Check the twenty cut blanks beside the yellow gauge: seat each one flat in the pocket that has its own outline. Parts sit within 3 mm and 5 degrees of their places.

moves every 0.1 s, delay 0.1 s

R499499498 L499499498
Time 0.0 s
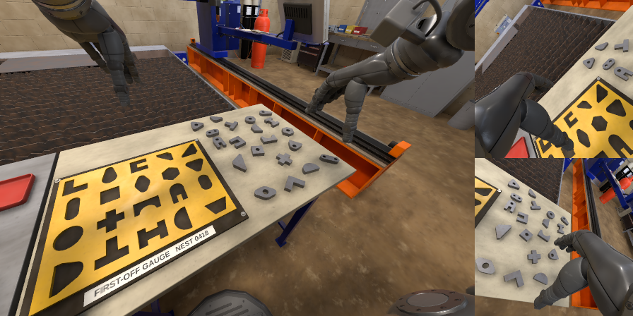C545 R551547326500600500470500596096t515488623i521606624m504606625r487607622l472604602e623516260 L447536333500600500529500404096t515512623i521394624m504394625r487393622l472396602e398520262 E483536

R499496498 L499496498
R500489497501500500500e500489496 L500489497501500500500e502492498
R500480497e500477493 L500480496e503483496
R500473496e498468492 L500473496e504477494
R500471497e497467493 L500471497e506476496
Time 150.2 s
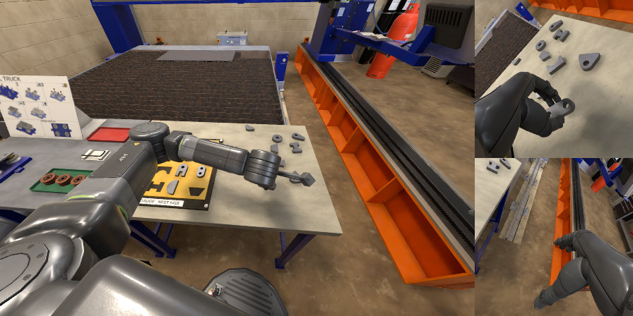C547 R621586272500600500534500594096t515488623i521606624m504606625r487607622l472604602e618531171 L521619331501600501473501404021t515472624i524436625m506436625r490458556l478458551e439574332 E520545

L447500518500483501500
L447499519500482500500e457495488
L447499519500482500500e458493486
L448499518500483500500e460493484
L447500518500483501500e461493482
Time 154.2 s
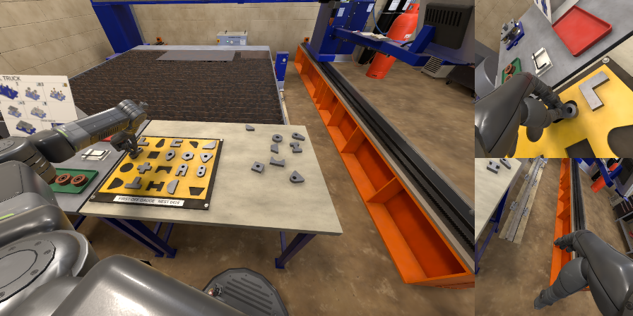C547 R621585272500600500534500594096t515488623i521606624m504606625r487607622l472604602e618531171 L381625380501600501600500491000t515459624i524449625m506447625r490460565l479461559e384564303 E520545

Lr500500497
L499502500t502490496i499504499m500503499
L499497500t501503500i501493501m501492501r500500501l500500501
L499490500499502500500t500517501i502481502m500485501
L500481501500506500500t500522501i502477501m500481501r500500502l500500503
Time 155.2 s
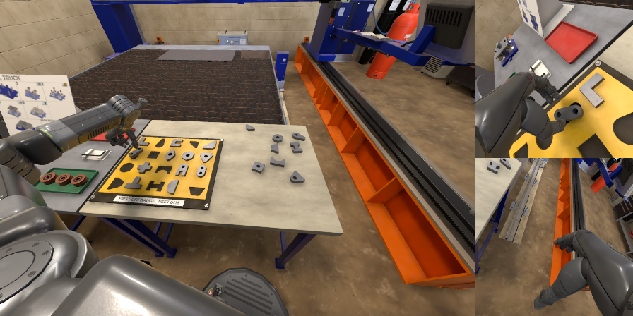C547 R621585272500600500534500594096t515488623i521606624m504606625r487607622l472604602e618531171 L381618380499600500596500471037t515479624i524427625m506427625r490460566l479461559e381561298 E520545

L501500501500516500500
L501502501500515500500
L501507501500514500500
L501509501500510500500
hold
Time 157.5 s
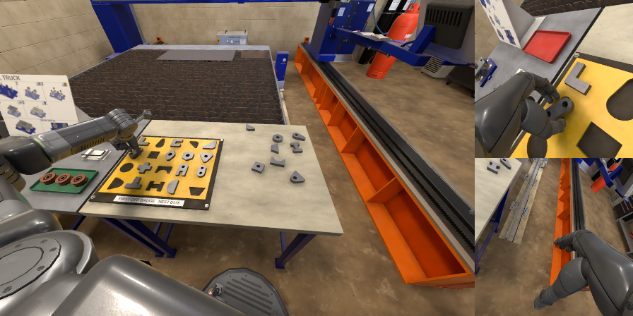C547 R621585272500600500534500594096t515488623i521606624m504606625r487607622l472604602e618531171 L382627380500600501585500447038t515479624i524427625m506427625r490460566l479461560e378561293 E520545

hold
Lt500495500i500505500m500505500
hold
Lt500495500i500505500m500505500
Lt500496500i500505500m500505500
Lt500496500i500505500m500505500
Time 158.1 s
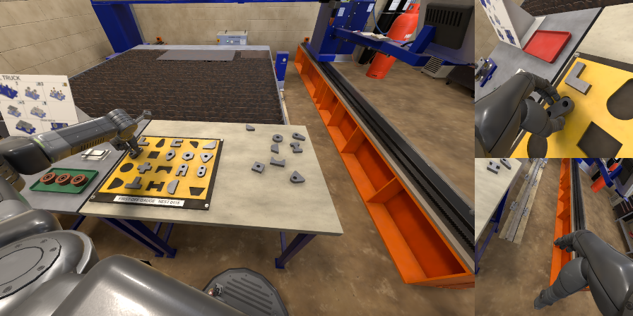C547 R621585272500600500534500594096t515488623i521606624m504606625r487607622l472604602e618531171 L382627380500600501585500447028t515475624i524432625m506432625r490460566l479461560e378561293 E520545

Li500505500m500506500
Li499502499m500502499
Lt501491498i499503499m500503498r500500498l500500498
Lt501485496i499506498m500505497r500500497l501500497
Lt501484495m500506497
L501497501t501484495i499508498m499508497r500500497l501499497
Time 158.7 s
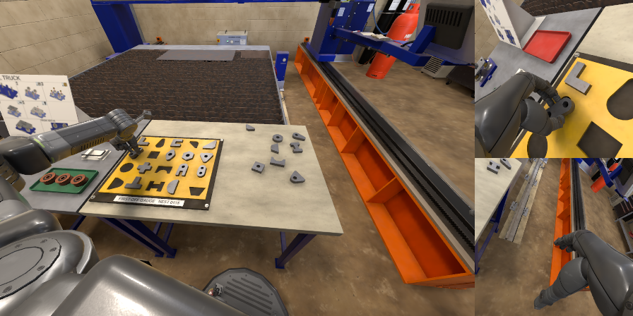C547 R621585272500600500534500594096t515488623i521606624m504606625r487607622l472604602e618531171 L382627380500600501585500447022t515472624i524435625m507435625r490460564l479461558e378561293 E520545

L501492501t501485496r500500497
L501485501499498500500i499509498l500500498
L500478500499494500500r500500497l500500498
L501478500500490500500
L501486500500487500500r500499497l500499498
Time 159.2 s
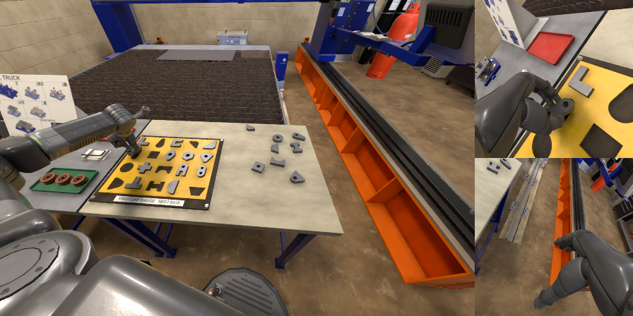C547 R621585272500600500534500594096t515488623i521606624m504606625r487607622l472604602e618531171 L382622380500600500587500450021t515472624i524436626m506436625r490460560l479460555e378561293 E520545

L501494501500485500500
L500500500500484500500
L500504500500484500500r499499499l500499498
L500508499499485500500
L500510500499487500500
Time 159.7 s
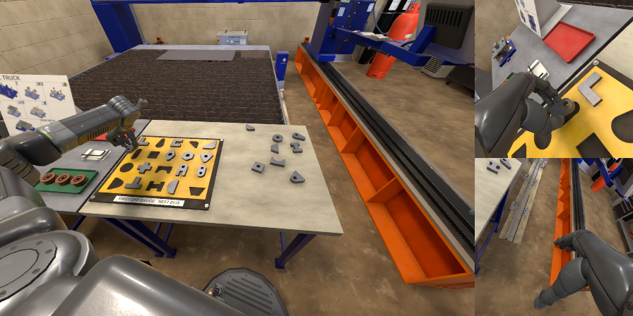C547 R621585272500600500534500594096t515488623i521606624m504606625r487607622l472604602e618531171 L382620380500600501597500475021t515472624i524436626m506436625r490459557l479459552e381562298 E520545

L500510500500490501500r500499499
L501509500500493501500e505500506
L501509500500496500500
L500506500500498500500
L500503500
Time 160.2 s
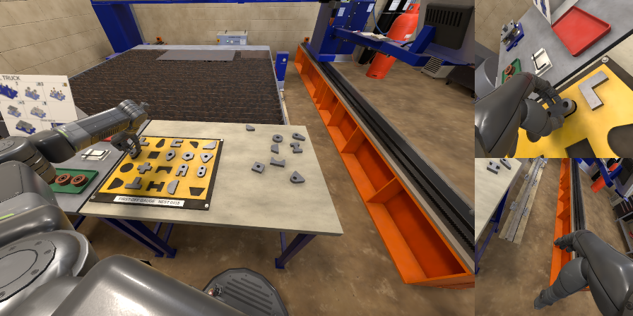C547 R621585272500600500534500594096t515488623i521606624m504606625r487607622l472604602e618531171 L382625380500600500600500491021t515472624i524436626m506436625r490458556l478459551e384564303 E520545

hold
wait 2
L501499500
L500500500500499500500
L500501500
L501501501
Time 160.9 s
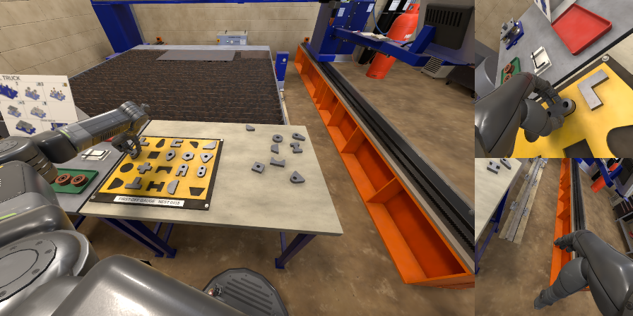C547 R621585272500600500534500594096t515488623i521606624m504606625r487607622l472604602e618531171 L381627380500600500600500492021t515472624i524436626m506436625r490458556l478459551e385564303 E520545

L501502501
L501502500
hold
L501500500
hold
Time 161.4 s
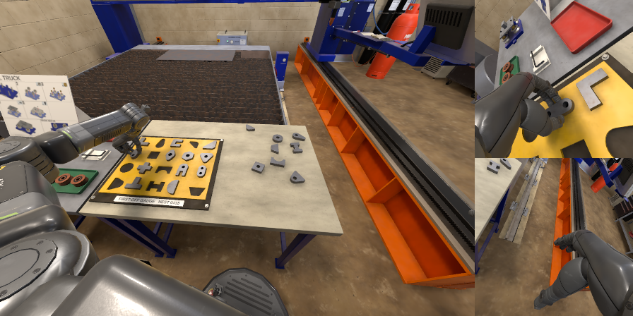C547 R621585272500600500534500594096t515488623i521606624m504606625r487607622l472604602e618531171 L382628380500600500600500493021t515472624i524436626m506436625r490458556l478459551e385565303 E520545

hold
hold
L500499500500501500500t501492498i499504499m500503499
Lt500501500i500501500m500501500
Li500499500m500499500
L501497500t500501500i500498500m500498500
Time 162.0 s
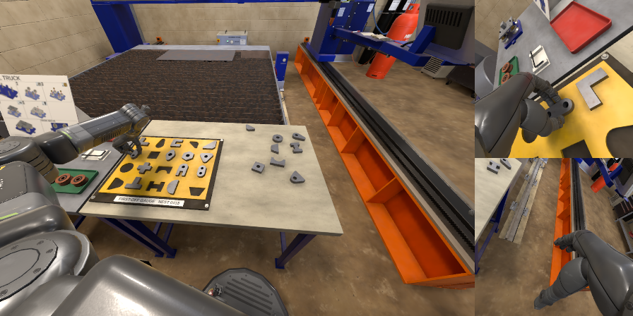C547 R621585272500600500534500594096t515488623i521606624m504606625r487607622l472604602e618531171 L381628380500600500600500492024t515474624i524435626m506435625r490458556l478459551e385565303 E520545

L501493500t500501500i500497500m500497500
L501488501t500502500i500497500m500497500
L504482501500504500500t500508500i500491500m500492500r500500503l500500502
L508479502500509500500t500509500i500489500m500490500r500501504l500501503
L515482504500514500500i500492500r500503505l501502506
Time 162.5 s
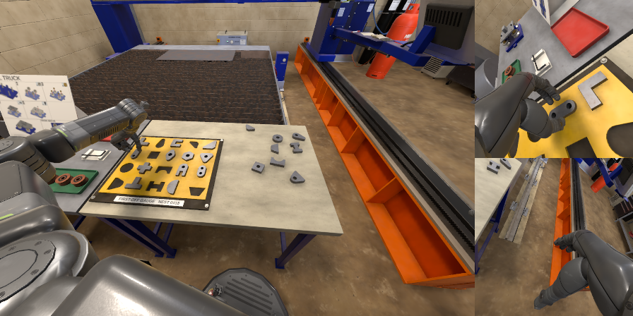C547 R621585272500600500534500594096t515488623i521606624m504606625r487607622l472604602e618531171 L382623380500600500599500488035t515478624i524428626m506428625r490458558l478459552e384564302 E520545

L524488507500518500500r500501505l500501503
L532495510500520500500r500500504
L537499511500520500500r500499503l500500502
L539500512500519500500r500500502
L539500512500519500500r500500502
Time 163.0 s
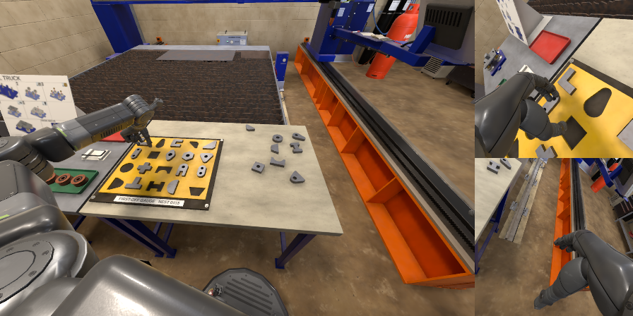C547 R621585272500600500534500594096t515488623i521606624m504606625r487607622l472604602e618531171 L397619384500600500590500457046t515484624i524423626m506422625r490459564l478460557e384563302 E520545

L539499511500519500500l500500502
L539499511500519500500
L538499511500519500500
L538500511500519499500l501501501e509500510
L538500511500519499500e510499511
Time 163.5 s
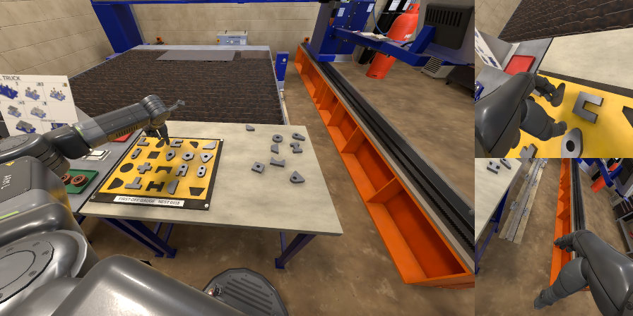C547 R621585272500600500534500594096t515488623i521606624m504606625r487607622l472604602e618531171 L417619390500600500570500428047t515484624i524423626m506422625r490459566l478460559e388565307 E520545

L539499511500520500500
L539500511500520500500
L539499511501519500500
L538499511500519499500
L537499511500519499500
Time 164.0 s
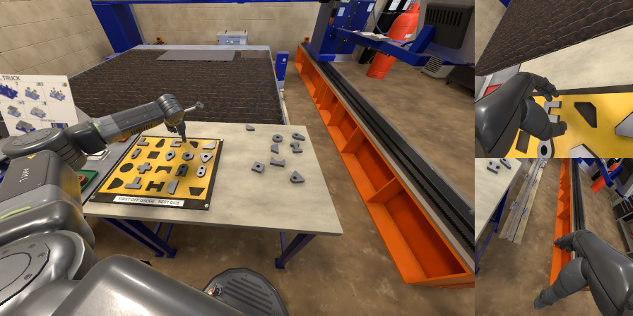C547 R621585272500600500534500594096t515488623i521606624m504606625r487607622l472604602e618531171 L437619395499600500541500409047t515484624i524423626m506422625r490459566l479461560e394565313 E520545

L538500512500519500500
L538500511501519500500
L538499511501519500500
L537499510500519499500e518500512
L532499509500518499500e515497510
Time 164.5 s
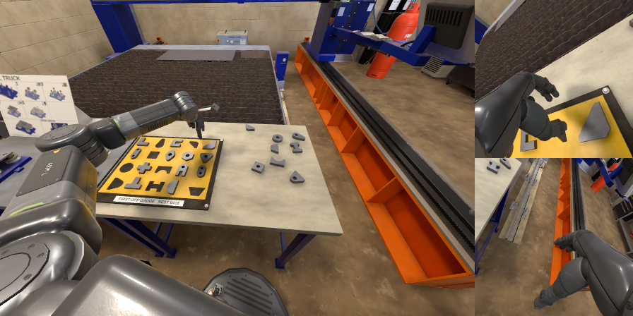C547 R621585272500600500534500594096t515488623i521606624m504606625r487607622l472604602e618531171 L457619401500600500507500400047t515484624i524423626m506422625r490459566l479461560e402567319 E520545

L524499507500515500500e512499507
L514500504500509500500
hold
hold
hold
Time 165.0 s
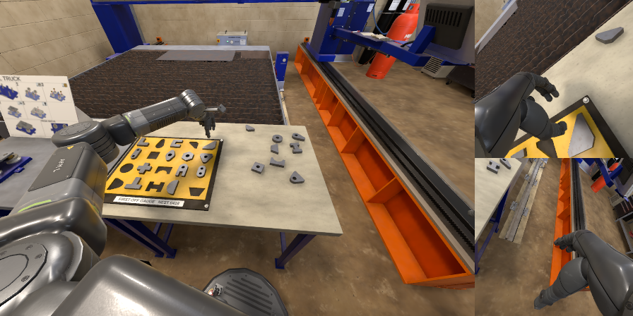C547 R621586272500600500534500594096t515488623i521606624m504606625r487607622l472604602e618531171 L466619404500600500489499401047t515484624i524423626m506422625r490459566l479461560e408567323 E520545

hold
hold
L499499500
L499499499
L499499499
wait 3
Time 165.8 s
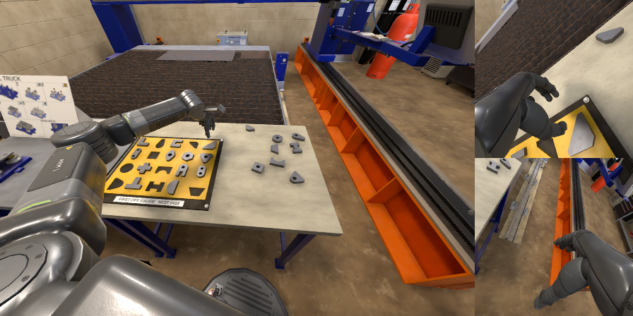C547 R621586272500600500534500594096t515488623i521606624m504606625r487607622l472604602e618531171 L466619403500600500489500401047t515484624i524423626m506422625r490459566l479461560e408567323 E520545

B501500497
B504499486
B508497472
L501500501500501500500 B513495458
B516493447
B518492437
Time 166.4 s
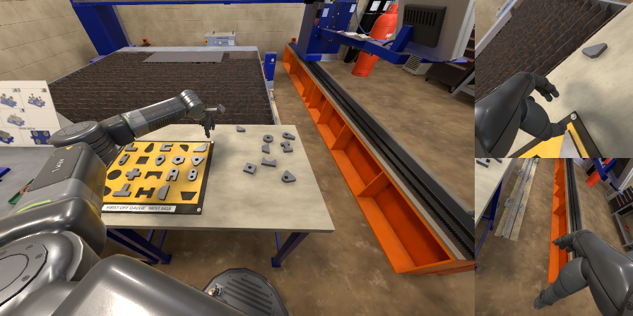C547 R622585272500600500534500594096t515488623i521606624m504606625r487607622l472604602e619531171 L466619404500600500489500401047t515484624i524423626m506422625r490459566l479461560e408567323 E520545

B520492430
B521492428
B521491429
B520492433
B518493439
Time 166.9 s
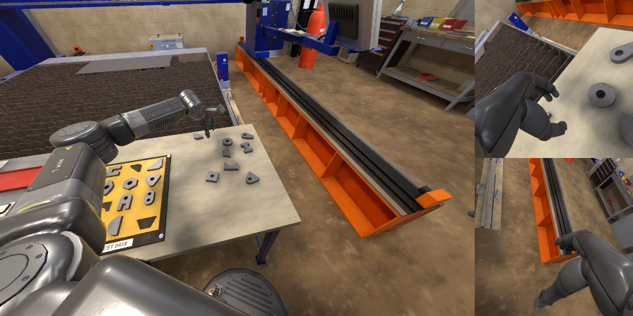C547 R621586272500600500534500594096t515488623i521606624m504606625r487607622l472604602e618531171 L466619403500600500488500401047t515484624i524423626m506422625r490459566l479461560e408567322 E520545

B514494450
B511495462
B507497476
B503499490
hold
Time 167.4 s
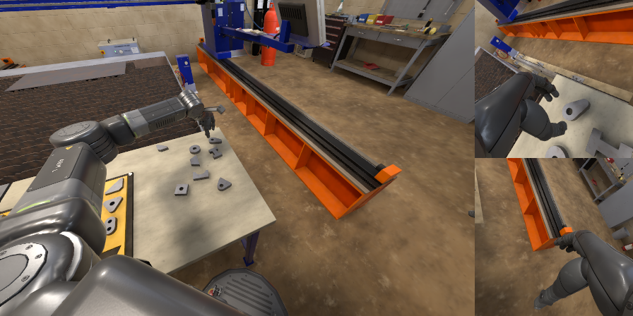C547 R621586272500600500534500594096t515488623i521606624m504606625r487607622l472604602e617531170 L465619403500600500488500401047t515484624i524423626m506422625r490459566l479461560e407567322 E520545

hold
hold
hold
hold
L503508500
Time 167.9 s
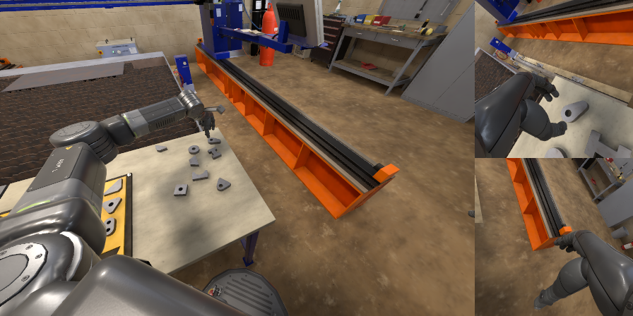C547 R621586272500600500534500594096t515488623i521606624m504606625r487607622l472604602e618531171 L465619404500600500488500401047t515484624i524423626m506422625r490459566l479461560e407567322 E520545

L504516499
L503517499
L502512499
hold
hold
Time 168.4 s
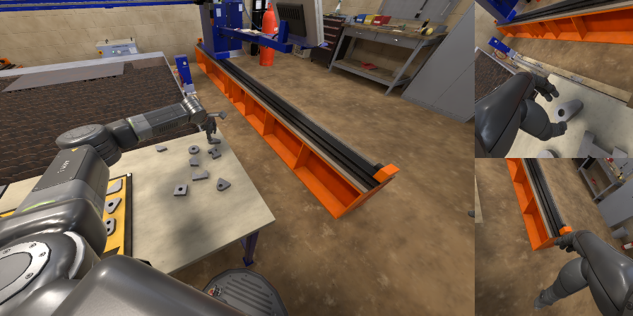C547 R621586272500600500534500594096t515488623i521606624m504606625r487607622l472604602e618531171 L467625403500600500488500401047t515484624i524423626m506422625r490459566l479461560e408570323 E520545

hold
L499507500500501500500
L499515501
L500516500
L500509500
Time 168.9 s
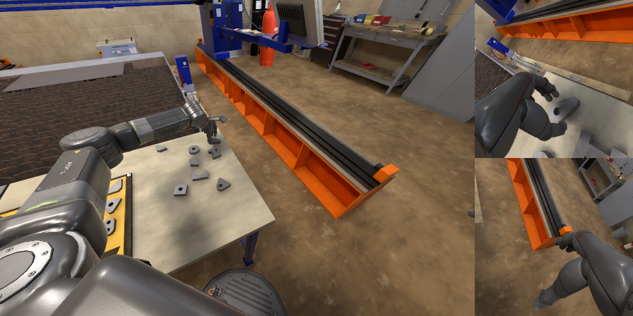C547 R621586272500600500534500594096t515488623i521606624m504606625r487607622l472604602e618531171 L467630403500600500487500401047t515484624i524423626m506422625r490459566l479461560e409571323 E520545

L499504500
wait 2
L500499500
hold
Lt500495500i500507500m500505500
hold
Lt500495500i500507500m500505500
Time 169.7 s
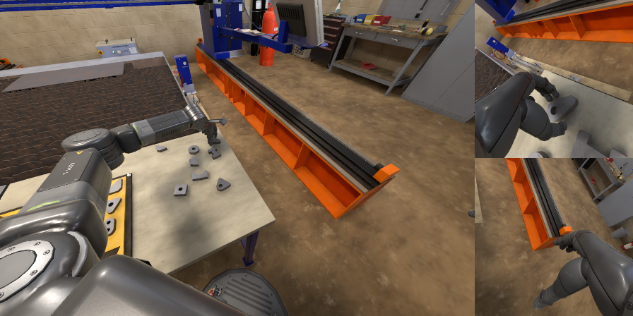C547 R621586272500600500534500594096t515488623i521606624m504606625r487607622l472604602e618531171 L467631403500600500487500401045t515483624i524424626m506423625r490459566l479461560e409573322 E520545

Lt500496500i500507500m500505500
Lt500496500i500507500m500505500
Lt500501500i500503500m500501500
Lt501494499i499503499m500502499l500500499
Lt501487497i499506498m500504498r500500497l500500497
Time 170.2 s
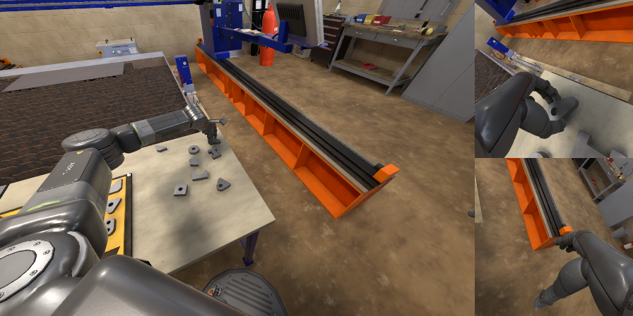C547 R621586272500600500534500594096t515488623i521606624m504606625r487607622l472604602e618531171 L467631403500600500487500401033t515479625i524433626m506430626r490459566l479461560e409573322 E520545

Lt501482496i499508497m500507497l501500497
Lm500506498r500500497
L500497500t501483496i499509498m500508498r500500497l501499497
L500492500
L500480500r500500497l500500498
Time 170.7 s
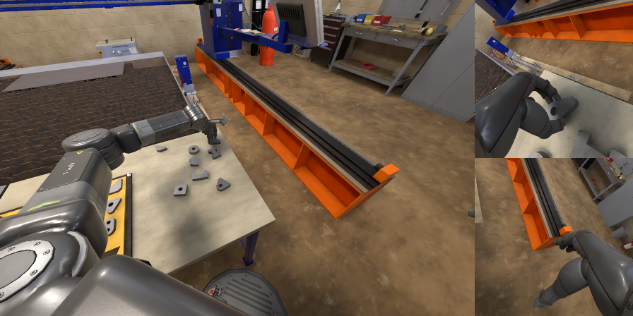C547 R621586272500600500534500594096t515488623i521606624m504606625r487607622l472604602e618531171 L467631403500600500487500401031t515477624i524433625m506430625r490460562l479461556e409573322 E520545

L499465500r500500497l500500498
L499464500
L500478500r500499497l500499498
hold
hold
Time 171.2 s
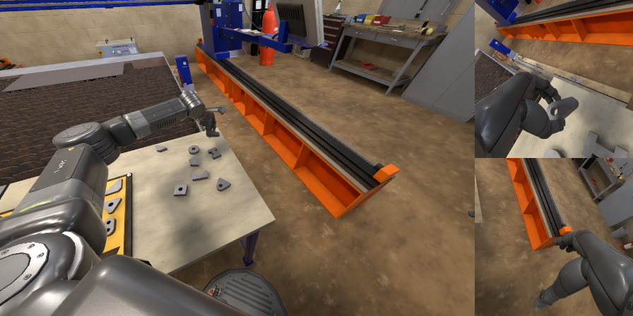C547 R621586272500600500534500594096t515488623i521606624m504606625r487607622l472604602e618531171 L467619403500600500487500401031t515477624i524433626m506430625r490459558l479460553e408568323 E520545

Lt502483496r499499499l500499499
hold
L500499499 B500500508
Lr500499499l500499499 B500500521
B500500536
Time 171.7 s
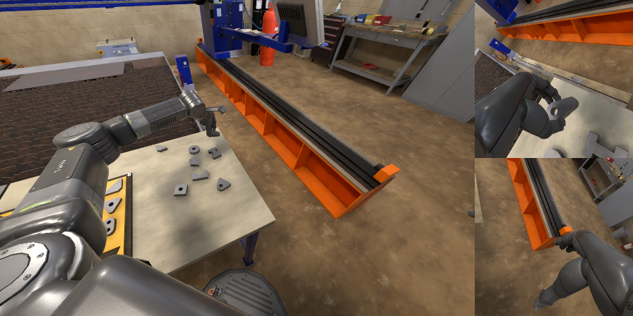C547 R621586272500600500534500594096t515488623i521606624m504606625r487607622l472604602e618531171 L467619403500600500487500401031t515477624i524433626m506430625r490458557l478459551e408568323 E520545

B500500549
B500500559
B500499566
B500499571
B500500572
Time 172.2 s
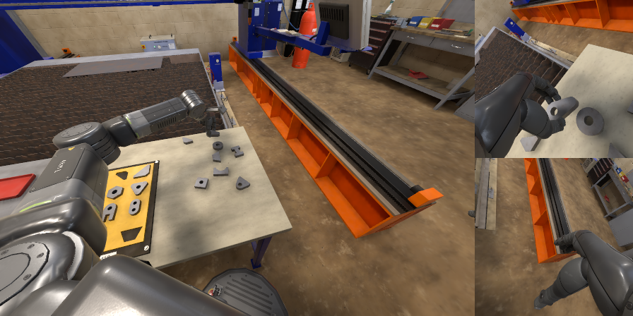C547 R621586272500600500534500594096t515488623i521606624m504606625r487607622l472604602e618531171 L467619403500600500487500401031t515477624i524433626m506430625r490457556l478458550e408568323 E520545

B500500569
B500499561
B500500553
B500500542
B500500528
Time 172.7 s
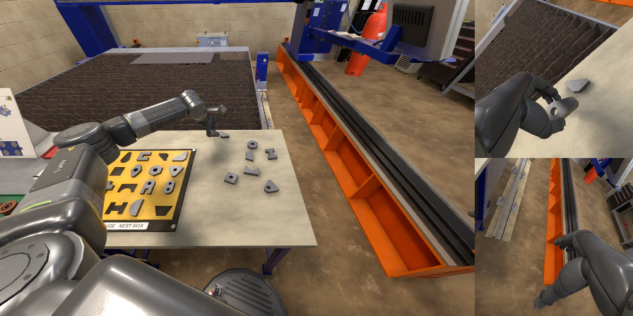C547 R621586272500600500534500594096t515488623i521606624m504606625r487607622l472604602e618531171 L467619403500600500487500401031t515477624i524433626m506430625r490457556l478458550e408568323 E520545

B500500513
hold
hold
hold
hold
